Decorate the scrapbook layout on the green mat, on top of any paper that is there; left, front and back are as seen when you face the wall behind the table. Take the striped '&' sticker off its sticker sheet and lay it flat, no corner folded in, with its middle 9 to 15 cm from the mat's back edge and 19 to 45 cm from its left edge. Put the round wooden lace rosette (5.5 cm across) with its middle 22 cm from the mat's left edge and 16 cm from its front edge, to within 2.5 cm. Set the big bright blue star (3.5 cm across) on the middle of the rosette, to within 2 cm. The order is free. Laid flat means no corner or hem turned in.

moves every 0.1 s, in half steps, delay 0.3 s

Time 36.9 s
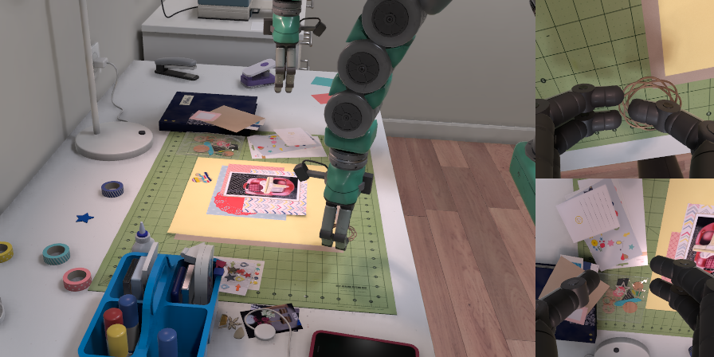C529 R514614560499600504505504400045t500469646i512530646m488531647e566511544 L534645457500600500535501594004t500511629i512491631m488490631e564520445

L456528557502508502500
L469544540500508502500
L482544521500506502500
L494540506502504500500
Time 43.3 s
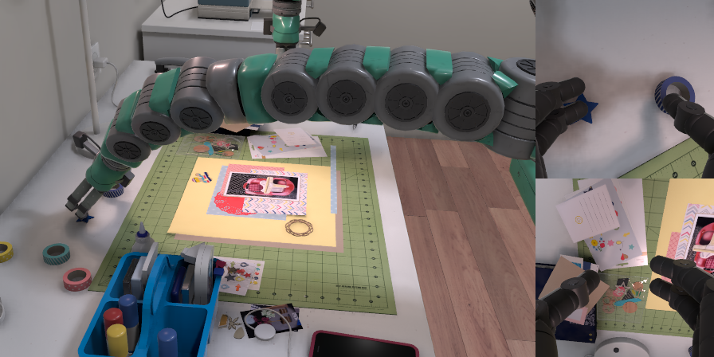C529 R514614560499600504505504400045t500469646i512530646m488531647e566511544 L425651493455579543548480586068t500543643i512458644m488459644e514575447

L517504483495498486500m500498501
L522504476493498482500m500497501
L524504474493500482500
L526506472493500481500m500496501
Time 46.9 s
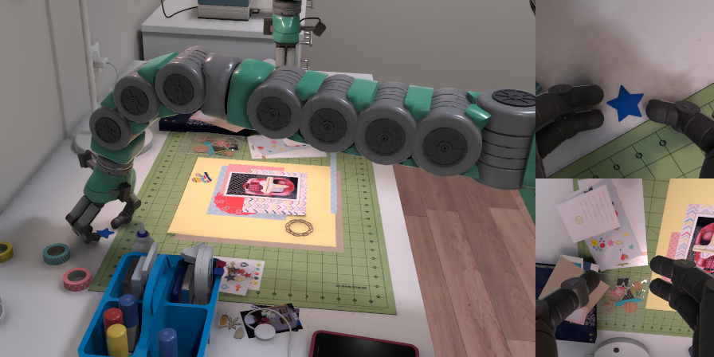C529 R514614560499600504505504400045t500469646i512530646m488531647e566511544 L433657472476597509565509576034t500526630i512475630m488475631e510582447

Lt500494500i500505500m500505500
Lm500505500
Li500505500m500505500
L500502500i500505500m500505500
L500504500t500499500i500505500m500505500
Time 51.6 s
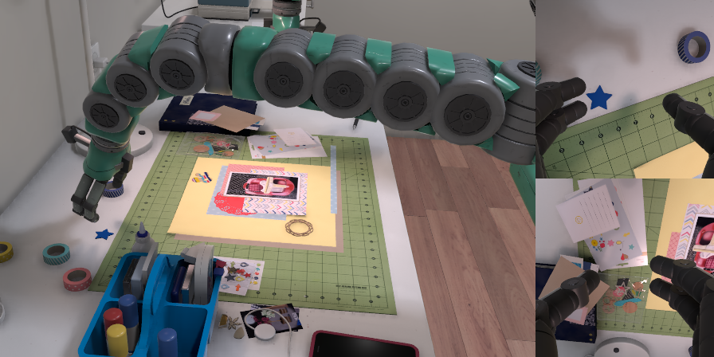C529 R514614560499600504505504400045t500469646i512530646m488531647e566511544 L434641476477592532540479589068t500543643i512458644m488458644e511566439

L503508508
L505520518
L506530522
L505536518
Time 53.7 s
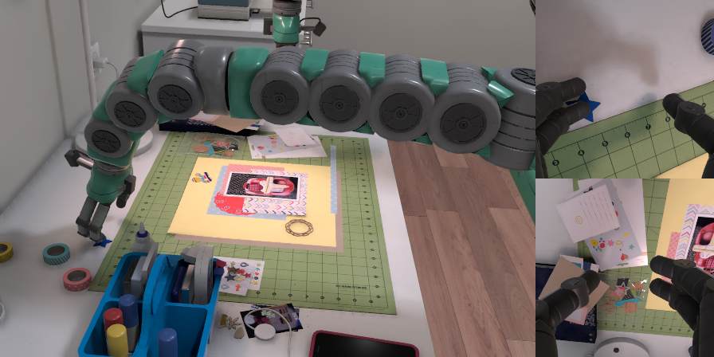C529 R514614560499600504505504400045t500469646i512530646m488531647e566511544 L435651475479593532538478590067t500543643i512458644m488461644e510572438

L520506497497500490500m500495501
L518506497499500490500
L518504497499500490500
L516506497499500492500
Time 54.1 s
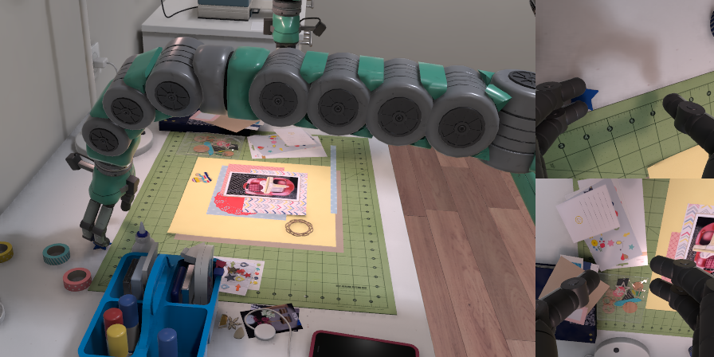C529 R514614560499600504505504400045t500469646i512530646m488531647e566511544 L439651472485594529537478590068t500543643i512458644m488458644e509572438

L514506499500500494500m500498500
Lm500499500
hold
L498506500500498500500m500501500
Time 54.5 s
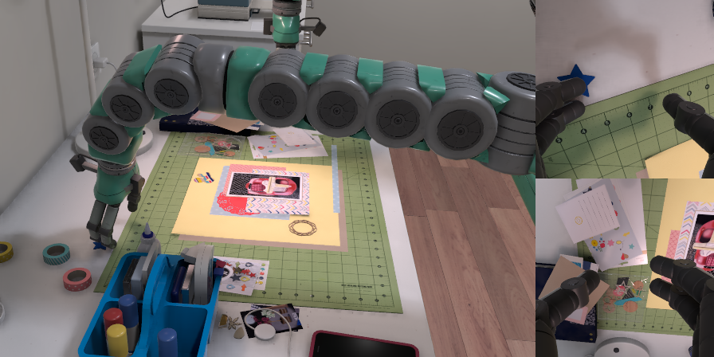C529 R514614560499600504505504400045t500469646i512530646m488531647e566511544 L441651472490595528536477590069t500543643i512458644m488456644e509573438

L492506499502498502500
L492504501m500501500
L496504500502500502500
hold
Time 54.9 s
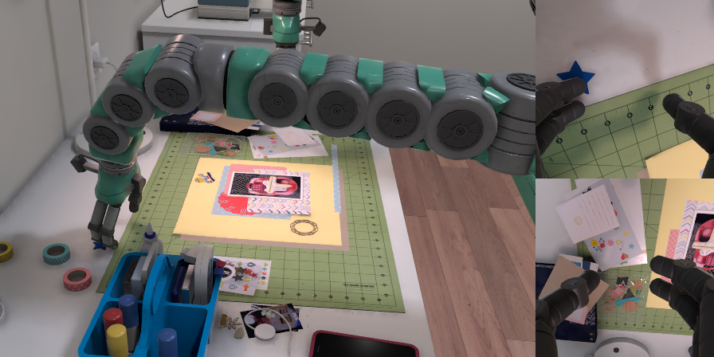C529 R514614560499600504505504400045t500469646i512530646m488531647e566511544 L442652472490596528536477591069t500543643i512458644m488456644e509573438

hold
L506504500500500498500
L512504499500500494500
L516504499499500492500
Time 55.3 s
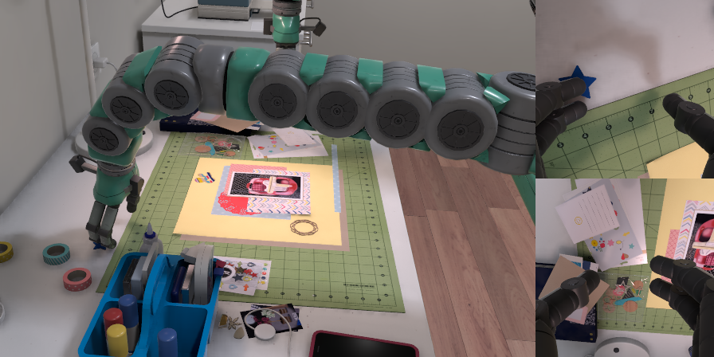C529 R514614560499600504505504400045t500469646i512530646m488531647e566511544 L441652472489595528536477591068t500543643i512458644m488458643e509573438

L518506497499500492500m500500501
L520506497500500494500
L520504497
L514500499
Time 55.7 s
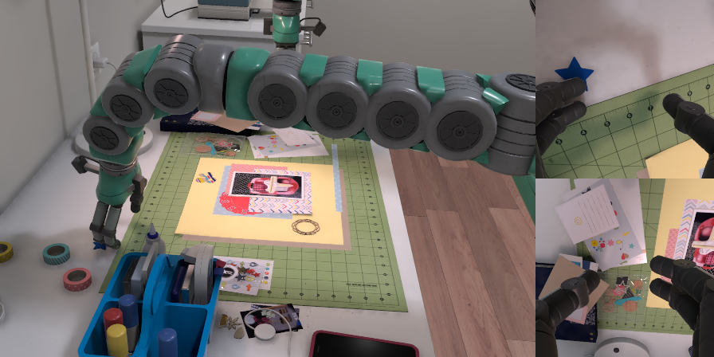C529 R514614560499600504505504400045t500469646i512530646m488531647e566511544 L443652472492596528535477591068t500543643i512458644m488457643e509573438

L504494500500498498500
L494484502
L482478505502500504500
L467484509505500514500m500501500
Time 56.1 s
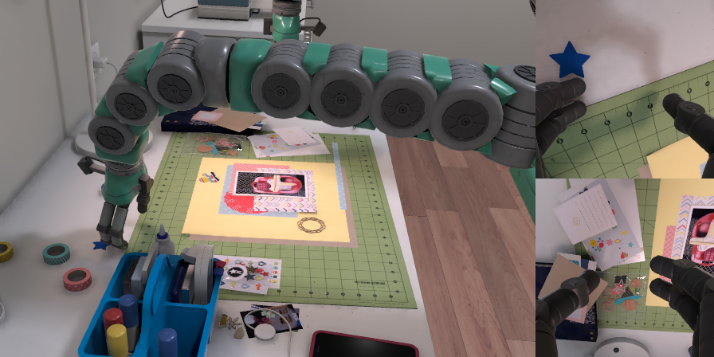C529 R514614560499600504505504400045t500469646i512530646m488531647e566511544 L446652471494596527535476591069t500543643i512458644m488457644e510569438

L457496509505500520500
L461504509505500520500m500501499
L474512506505498514500
L486514503
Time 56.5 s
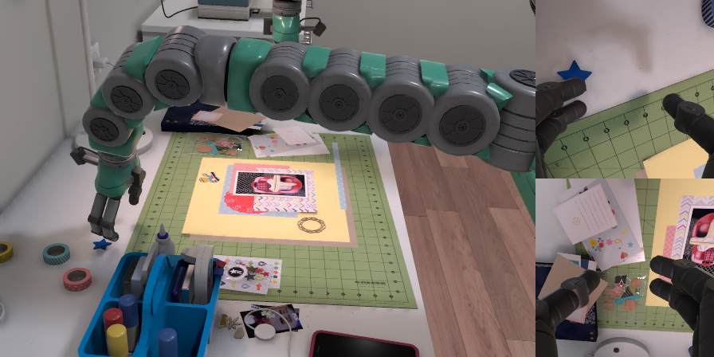C529 R514614560499600504505504400045t500469646i512530646m488531647e566511544 L442648473490595529535476590068t500543643i512458644m488457645e509570438

L494512502
L500510500500500502500
L502508500
hold
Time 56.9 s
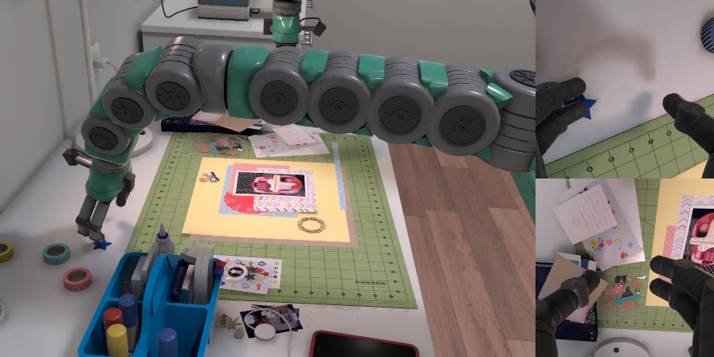C529 R514614560499600504505504400045t500469646i512530646m488531647e566511544 L436650474481593531537477590068t500543643i512458644m488458644e509572438

L500504500
Lm500499501
hold
hold
L504504496500502496500m500498501
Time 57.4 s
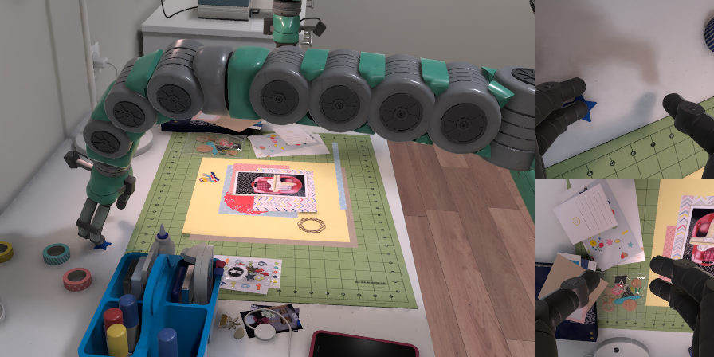C529 R514614560499600504505504400045t500469646i512530646m488531647e566511544 L436651474480593531537478590067t500543643i512458644m488459643e509572438

L509504491498502494500
L515506487497500490500
L517504487497500488500m500497501
L517504485497500490500m500496501
L515504489497500490500
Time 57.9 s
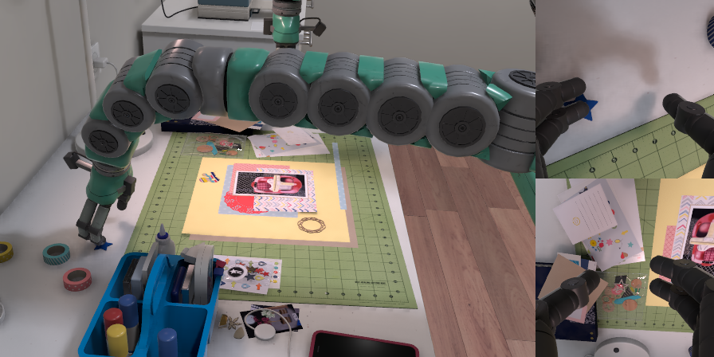C529 R514614560499600504505504400045t500469646i512530646m488531647e566511544 L436651473482593531538478590067t500543643i512458644m488460644e509572438

L511504491
L508504495500500496500m500496500
L504504498
Lm500495500
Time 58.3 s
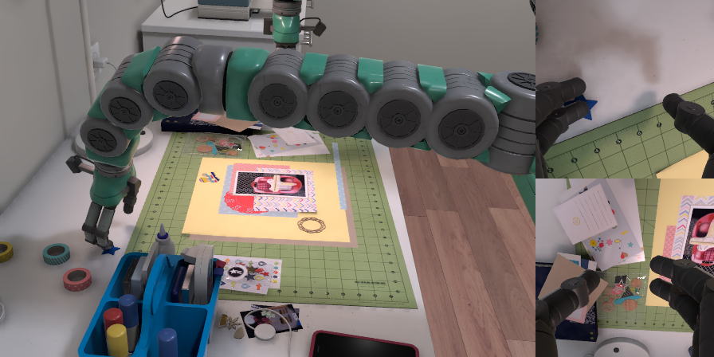C529 R514614560499600504505504400045t500469646i512530646m488531647e566511544 L440651470489595528536478591067t500543643i512458644m488459644e509573437

hold
Lm500495501
L500502500t500497497i500503496m500500497
L500492496498504498500t500493492i500508489m500508489
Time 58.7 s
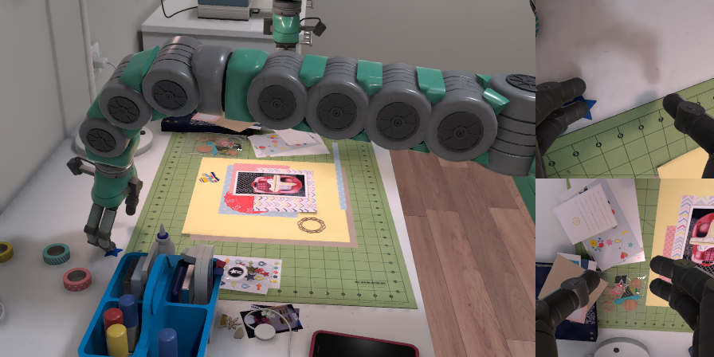C529 R514614560499600504505504400045t500469646i512530646m488531647e566511544 L441652469490596527536478591068t500543643i512458644m488459643e508573437

L499480492492508501500t500488487i500512487m500512487
L499478484486516503500t500490489i500511490m500512490
L499484480482522503500t500493494i500508496m500509496
L498494474478524502500t500497498i500503499m500503499e490534505
L498498472478524504500t500498500i500503500m500503500e492528499
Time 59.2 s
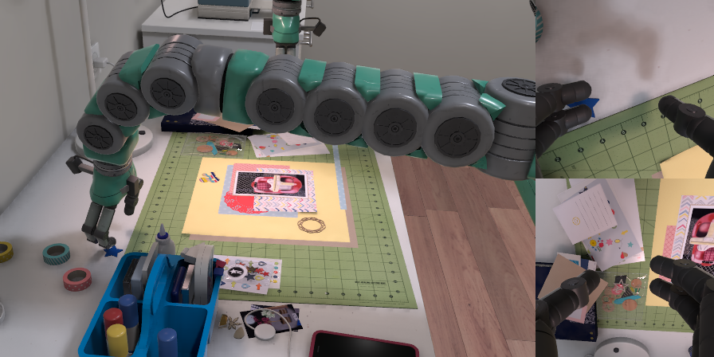C529 R514614560499600504505504400045t500469646i512530646m488531647e566511544 L441650468491596525538480590053t500536636i512467635m488466635e508574437

L502502472478524502500t500500503i500501500e496524502
R500500500 L500496474480522503500i500506498m500506498e501516510
L501500484488514501500t500497499i500501500m500501500
Lt500497498
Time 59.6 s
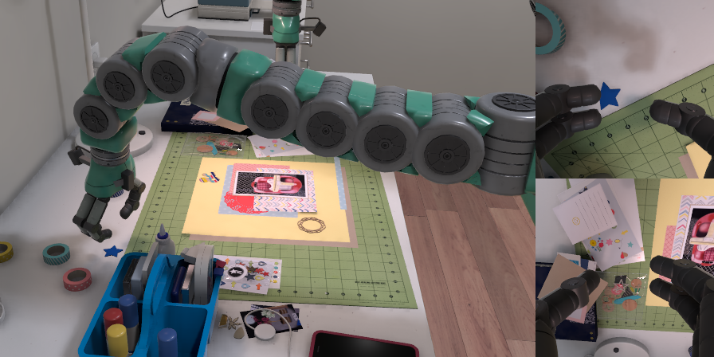C529 R514614560499600504505504400045t500469646i512530646m488531647e566511544 L441648464492599514551492585039t500529629i512473631m488473631e507577438

R500500500
hold
L500500500
hold
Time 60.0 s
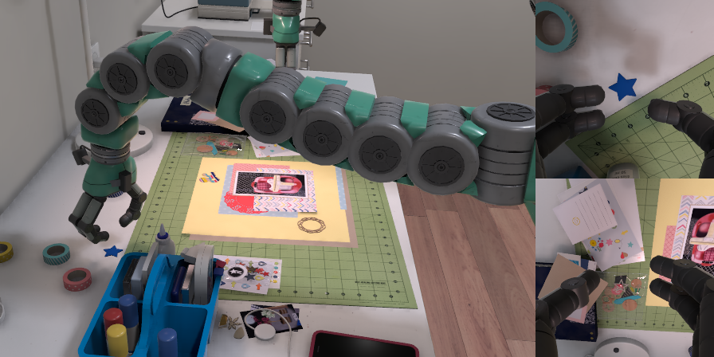C529 R514614560499600504505504400045t500469646i512530646m488531647e566511544 L441648459491600504562502578034t500528631i512476630m488476630e507580439

Li500501500m500501500
Lt500496498i500504499m500504499
Lt500499500i500501500m500501500
Lt500495498i500504499m500505498
Lt500500501i500500501m500500501
hold
Lm500498501
L498506498498498502500i500499500m500499500e503488508
L498518498498494502500e509470515
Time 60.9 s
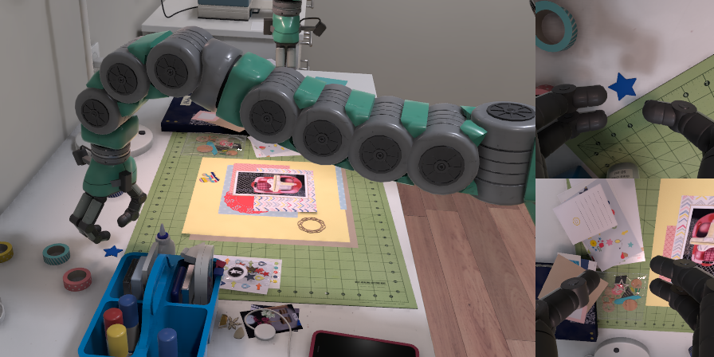C529 R514614560499600504505504400045t500469646i512530646m488531647e566511544 L441648459492600504562502578028t500523629i512478630m488478630e507579439

L498526498498490504500e509466511
L496528498500492504500
L498532496500496502500
R500500500 L498528498
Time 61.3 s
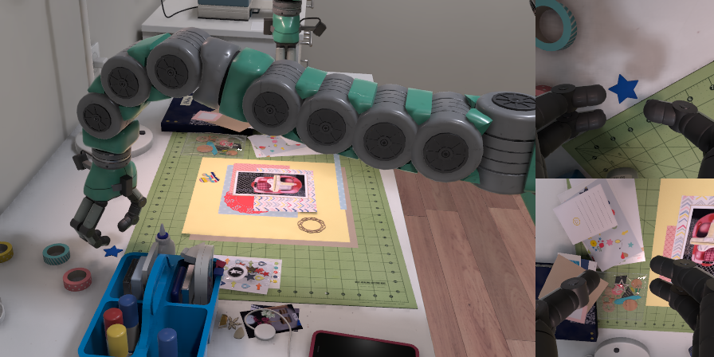C529 R514614561499600504505504400045t500469646i512530646m488531647e566511544 L441650459491600503561503579030t500524630i512477631m488477631e508577441

L500522500500500498500
R500500500 L500518500
L500512498
L498504500
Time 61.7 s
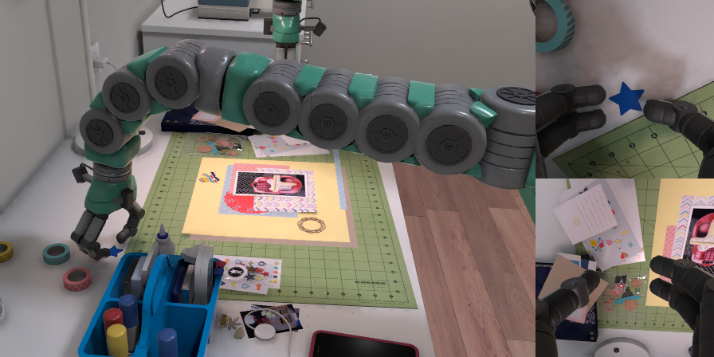C529 R514614560499600504505504400045t500469646i512530646m488531647e566511544 L440656459489599502558504582030t500524630i512477631m488477631e508577441

hold
L500502500
hold
Lt500499501i500501500m500501501
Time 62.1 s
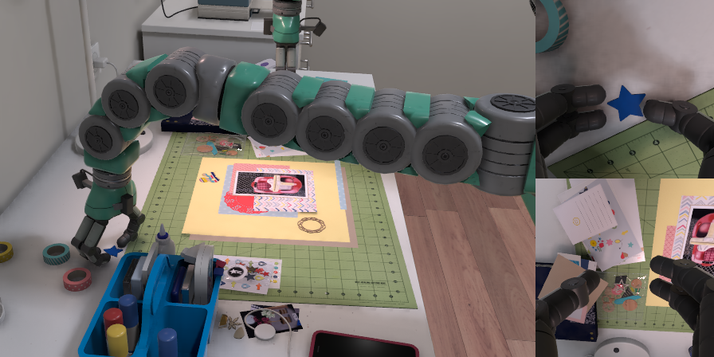C529 R514614560499600504505504400045t500469646i512530646m488531647e566511544 L440658458490599502558504582030t500524629i512477631m488477630e507581441

Lt500495500i500505500m500505500
hold
L500504500i500505500m500505500
Lt500497501i500505500m500504501
Lt500498501i500505500m500504501
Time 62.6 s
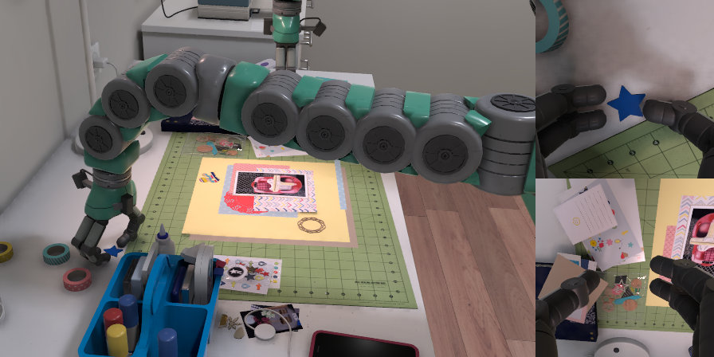C529 R514614560499600504505504400045t500469646i512530646m488531647e566511544 L440658459490599502558504582029t500523629i512477631m488478630e507581441

Li500505500m500504501
Lt500497500i500505500m500505500
Lt500497500i500505500m500505500
Lt500501500i500505500m500500501
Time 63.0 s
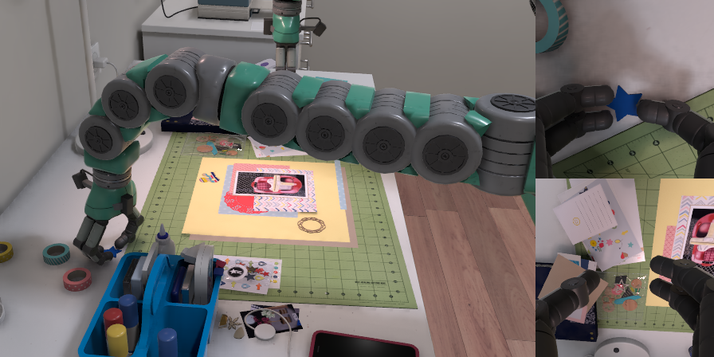C529 R514614560499600504505504400045t500469646i512530646m488531647e566511544 L440658459490599502558504582018t500519629i512483631m488483630e507581441

Li500505500
L500502500i500505500
L500502500t500499500i500500499
Lt500497499i500501499m500502499
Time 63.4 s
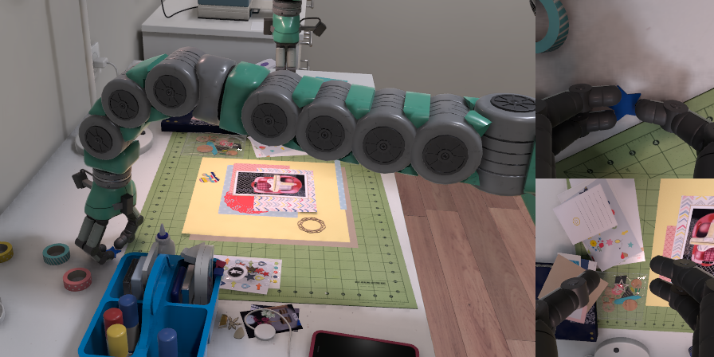C529 R514614560499600504505504400045t500469646i512530646m488531647e566511544 L440658459490599502558504582013t500517630i512489631m488486630e507581441

L500504500t500496499
hold
hold
L500496500m500503500
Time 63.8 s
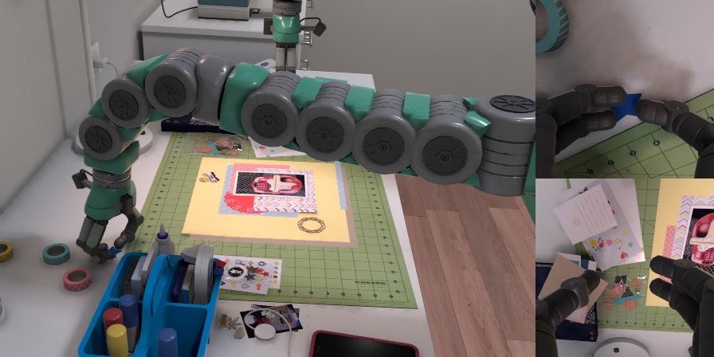C529 R514614560499600504505504400045t500469646i512530646m488531647e566511544 L440658458490599502558504582011t500517629i512493630m488486630e507581441

L502488500
L504486500
L506488500m500504498
L518494501498500500500
L532500504e521442512
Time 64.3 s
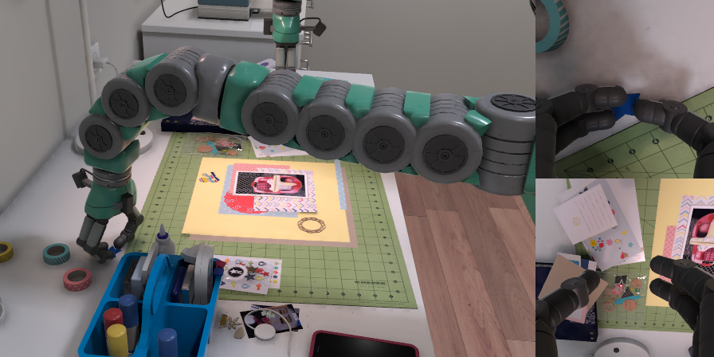C529 R514614560499600504505504400045t500469646i512530646m488531647e566511544 L440658459490599502558504582010t500516629i512493630m488485631e508580441

L542498505500500500500e527436512
L551502506
L549500506
L538504503
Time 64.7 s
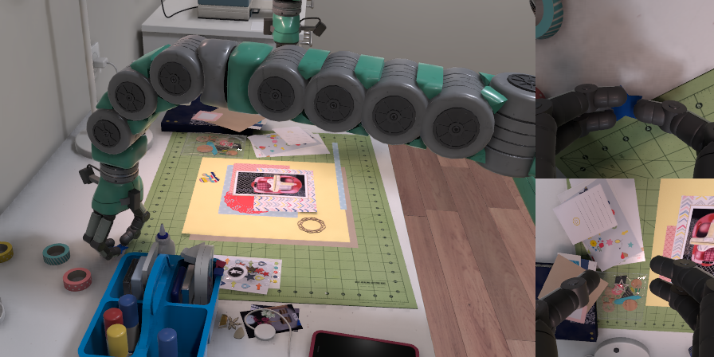C529 R514614561499600504505504400045t500469646i512530646m488531647e566511544 L444656459490599502558504582009t500516629i512493630m488486631e510571442

R500500500 L520502501
L510506499
L500502500
hold
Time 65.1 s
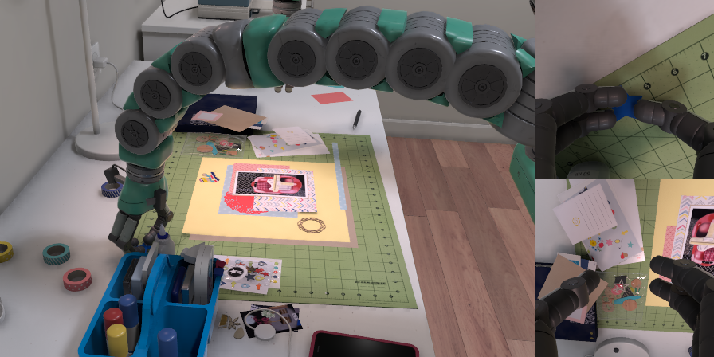C529 R514614560499600504505504400045t500469646i512530646m488531647e566511544 L453656460489599502558504582009t500516629i512493630m488486631e516560443

hold
Lt500499500m500502499
Lt500501500m500501500
Li500499500m500499500
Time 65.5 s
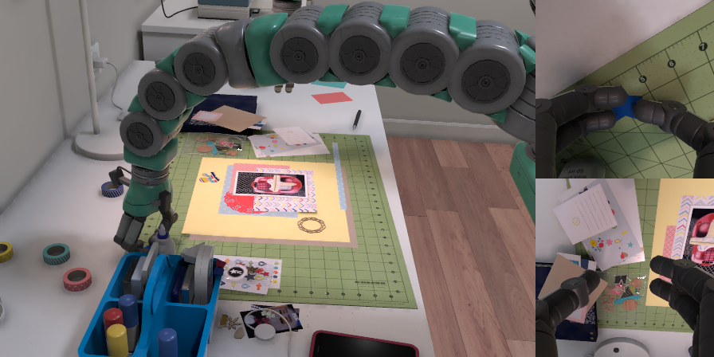C529 R514614560499600504505504400045t500469646i512530646m488531647e566511544 L455657460490599502558504582009t500516629i512493630m488486631e516559443

Lt500502500i500498500m500498500
Lt500504500i500493500m500495500
Lt500509501i500485501m500491500
Lt500506500m500493500
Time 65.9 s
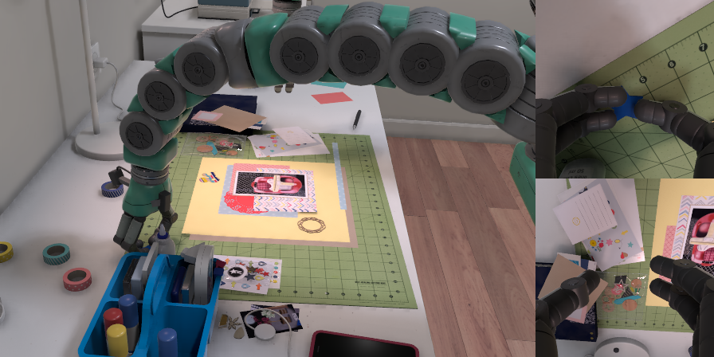C529 R514614560499600504505504400045t500469646i512530646m488531647e566511544 L455657460490599502558504582010t500516629i512493630m488486631e516559443

hold
hold
hold
hold
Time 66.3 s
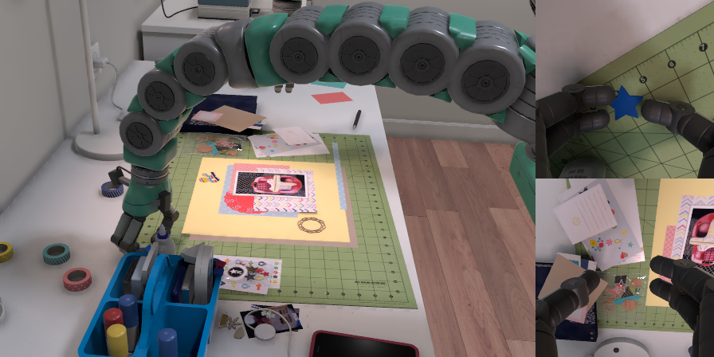C529 R514614560499600504505504400045t500469646i512530646m488531647e566511544 L455657460490599502558504582026t500523630i512482630m488479631e516559443

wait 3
L500502500500504498500
L500502500497510492500
L500502500497516488500
L502504498497518486500
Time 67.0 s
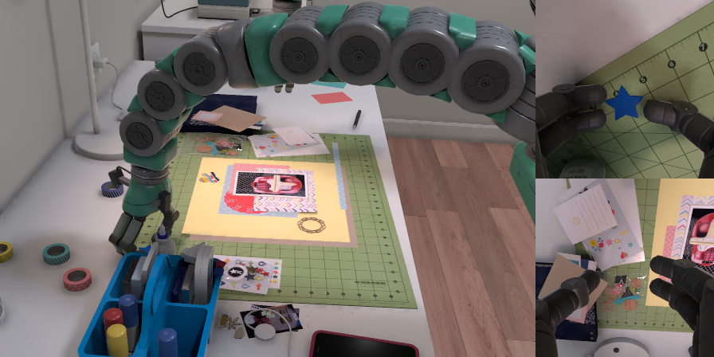C529 R514614560499600504505504400045t500469646i512530646m488531647e566511544 L455657460490600502558504581029t500524629i512478631m488477631e516559443

L500502498497512490500
L500504500498506494500
L500504500
L500504500
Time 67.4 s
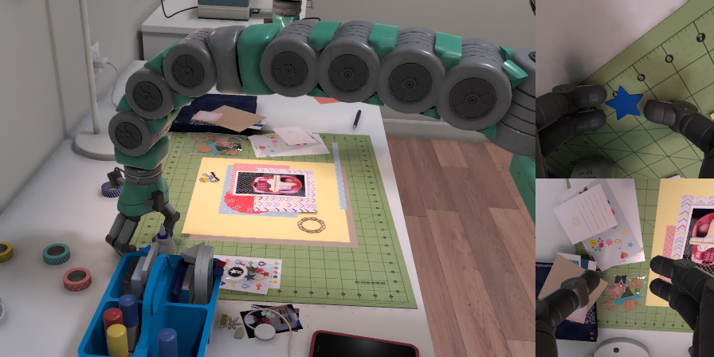C529 R514614560499600504505504400045t500469646i512530646m488531647e566511544 L455658460497600501566501575029t500524629i512478631m488477631e513564443

hold
Li500499500
hold
Lt500494500i500505500m500505500
L500504500
L500506500
Li500505500m500505500
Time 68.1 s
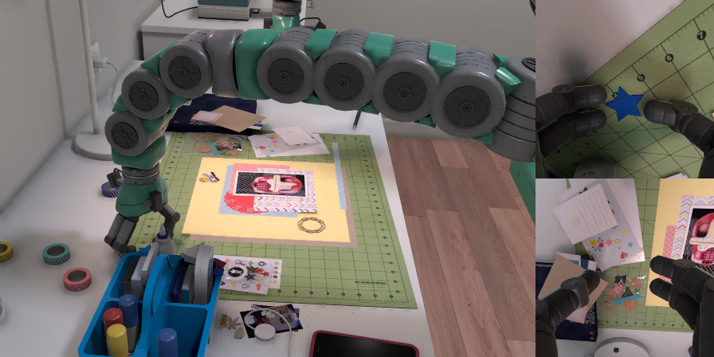C529 R514614560499600504505504400045t500469646i512530646m488531647e566511544 L455658460500600500568500574029t500524629i512478630m488478630e512567444

Lt500498501i500504501
Li500504501m500504501
Lt500497501i500504501m500504501
Lt500496500i500505500m500505500
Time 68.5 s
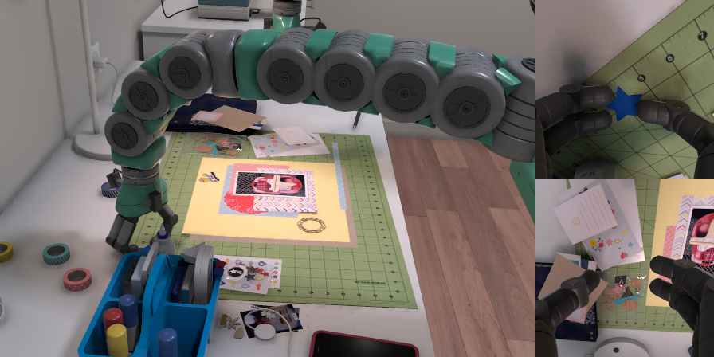C529 R514614560499600504505504400045t500469646i512530646m488531647e566511544 L455658460500600500568500574019t500519629i512483630m488482630e512567444

Lt500499500i500502500m500505500
Lt500499499i500501499m500501499
L502506502t500498498i500502498m500502498
Lm500501499
Li500502499
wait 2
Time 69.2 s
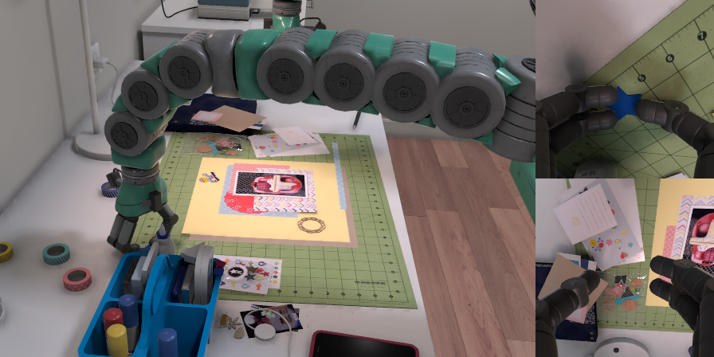C529 R514614560499600504505504400045t500469646i512530646m488531647e566511544 L455658460500600500568500574014t500517629i512486630m488486630e512567444

L500494500
L502482500
L502466502
L508456505
L527448516
L548448528
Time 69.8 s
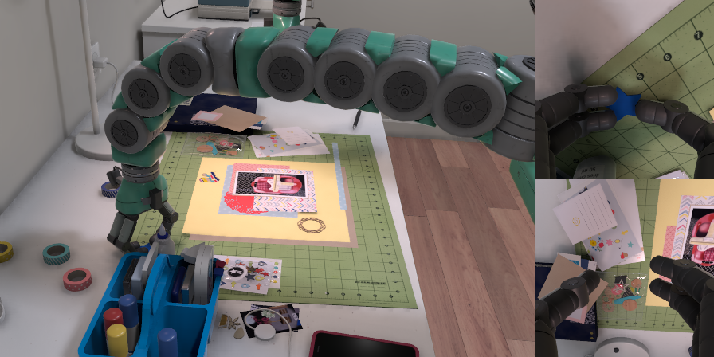C529 R514614560499600504505504400045t500469646i512530646m488531647e566511544 L455656460500600500568500574014t500517629i512486630m488486631e513565444

L565462541
L582486544
L591496539
L595498531
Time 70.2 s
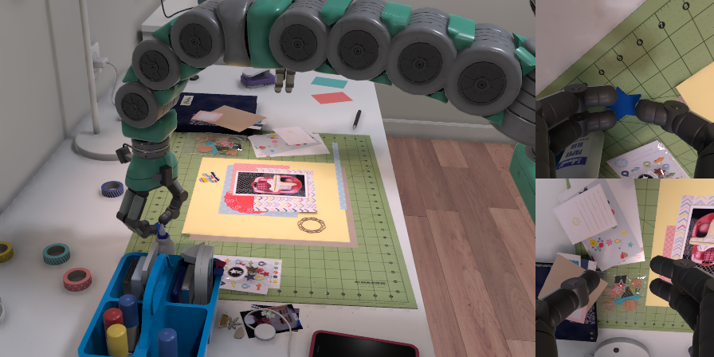C529 R514614560499600504505504400045t500469646i512530646m488531647e566511544 L460646463499600500568500574014t500517629i512486630m488486631e517554445

L596500525
L596498523
L598500521
L596498521
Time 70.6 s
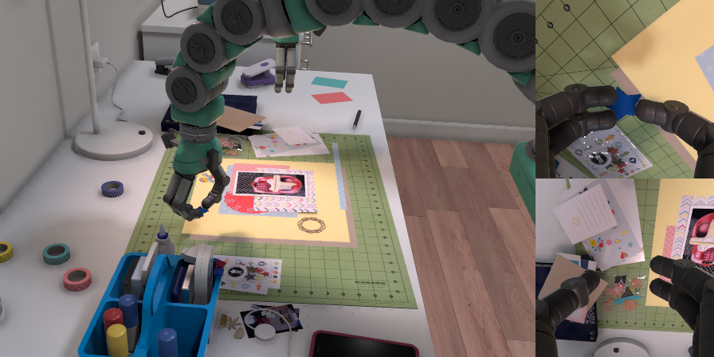C529 R514614560499600504505504400045t500469646i512530646m488531647e566511544 L479644472499600500568501574014t500517629i512486630m488486631e529541451

L598500519
L596500521
L598506521
L590512519
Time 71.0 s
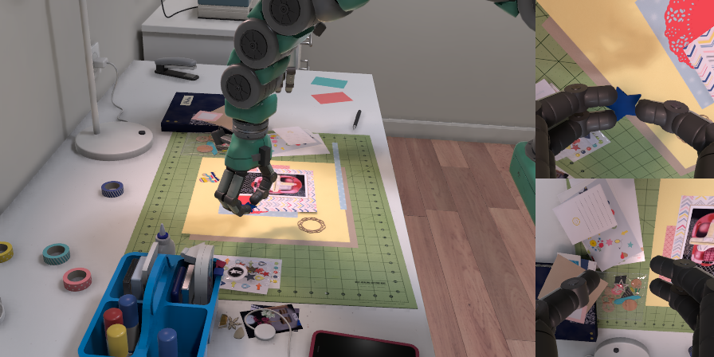C529 R514614560499600504505504400045t500469646i512530646m488531647e566511544 L500644476499600500568501574014t500517629i512486630m488486631e542532454

L573530515
L547548513
L526550504
L508538501
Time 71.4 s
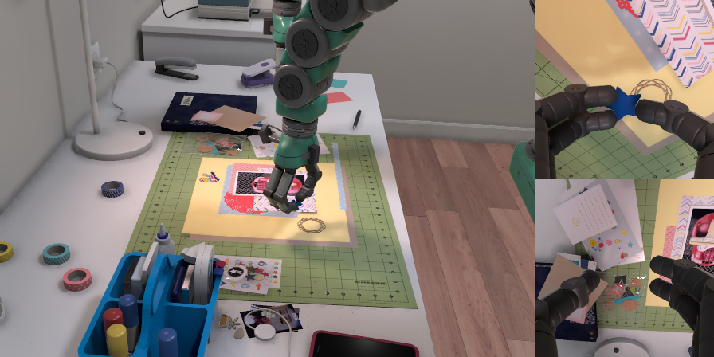C529 R514614560499600504505504400045t500469646i512530646m488531647e566511544 L518645480499600500568501574014t500517629i512486630m488486631e555527460

L500524502
L500514502
L500506500
hold
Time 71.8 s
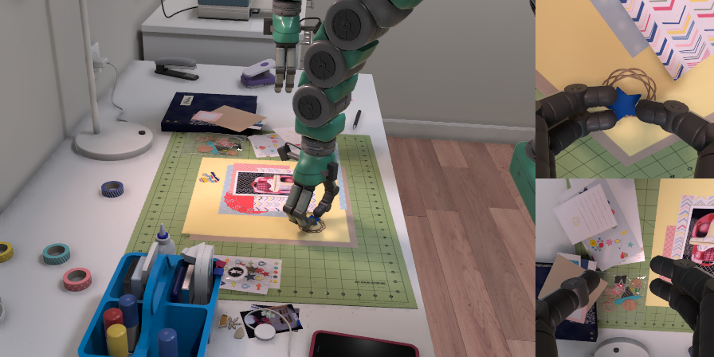C529 R514614560499600504505504400045t500469646i512530646m488531647e566511544 L527655482500600500568500574014t500517629i512486630m488486631e556532464

hold
hold
L496500500
L494500500
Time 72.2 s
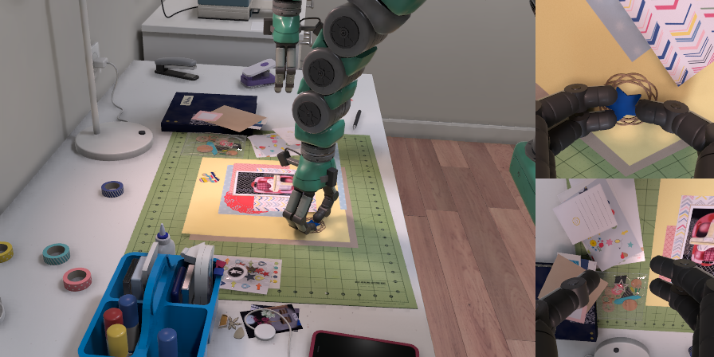C529 R514614560499600504505504400045t500469646i512530646m488531647e566511544 L527657482500600500568500574014t500517629i512486630m488486631e556534464

hold
hold
hold
Lt500499500i500501500
Lt500500499i500501500m500501500
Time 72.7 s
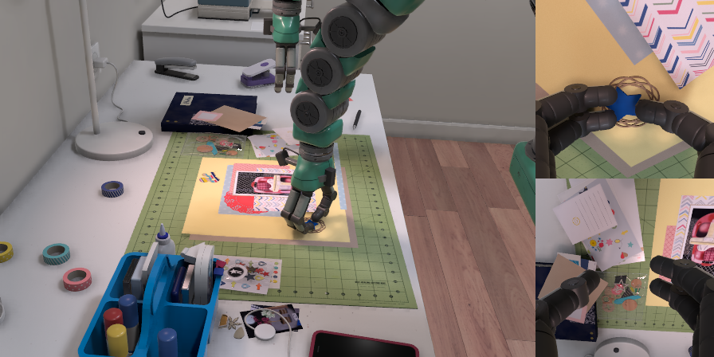C529 R514614560499600504505504400045t500469646i512530646m488531647e566511544 L527657482500600500568500574014t500517629i512486630m488486631e555534464

Lt500501500i500499500m500499500
Lt500502500i500498500m500498500
Lt500503500i500497500m500497500
Lt500505500i500493500m500493500
hold
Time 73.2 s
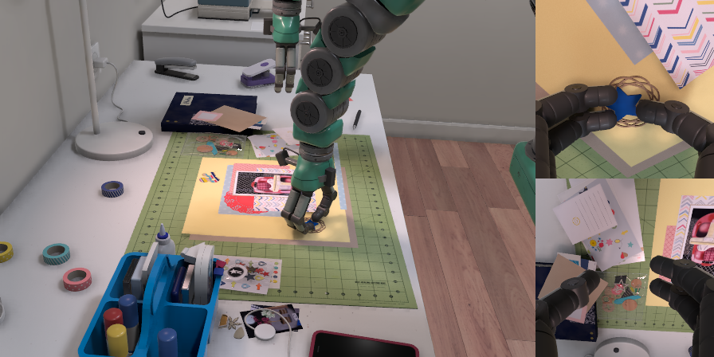C529 R514614560499600504505504400045t500469646i512530646m488531647e566511544 L527657482500600500568500574015t500518629i512486631m488486631e555534464

hold
hold
hold
hold
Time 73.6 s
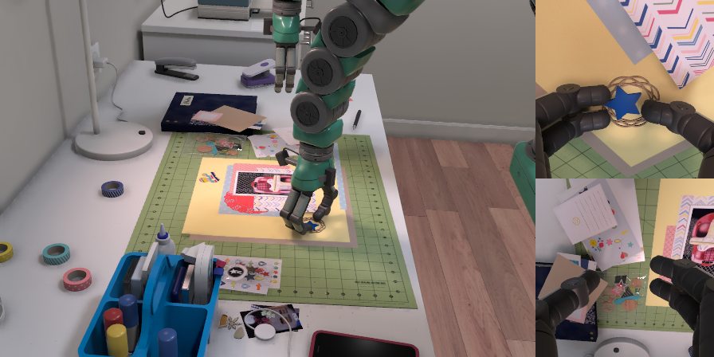C529 R514614560499600504505504400045t500469646i512530646m488531647e566511544 L527657482500600500568500574025t500522629i512480631m488480631e555534464

hold
L500492500
L500482500t500502501i500498500m500497500
L500464498t500507501i500492500m500492500
L501450492t500512504i500487504m500487504
L506446471t500514509i500487509m500487509
L514452449t500514512i500488511m500489511
